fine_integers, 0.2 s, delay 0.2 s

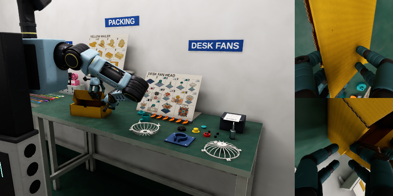R 483 -133 86, 66 60 -45, -28 75 59, 19, tips 18 -17 131, 19 18 131, -19 17 131, -19 -17 131. L 478 -54 130, 10 0 -99, 99 1 10, 40, tips 19 30 130, 19 -26 130, -19 -25 130, -19 31 131. Base. Camera -690 -818 455, 91 33 -24, 34 -94 0
48257,-13294,8590,-115,21638,8895,1894,1849,-1691,13133,1857,1823,13143,-1857,1664,13136,-1857,-1707,13092,47790,-5394,12956,21630,21772,1171,3988,1853,2968,13008,1857,-2640,13013,-1857,-2493,12969,-1857,3050,13056,0,0,0

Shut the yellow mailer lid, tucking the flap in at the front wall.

48330,-13282,8194,-106,21638,8795,396,1849,-1673,13128,1857,1276,13043,-1857,1654,13140,-1857,-1691,13093,46192,-5547,11049,20536,20450,3239,5440,1852,3569,13078,1857,-3522,13074,-1857,-3501,13128,-1857,3250,13087,-13,4,-2
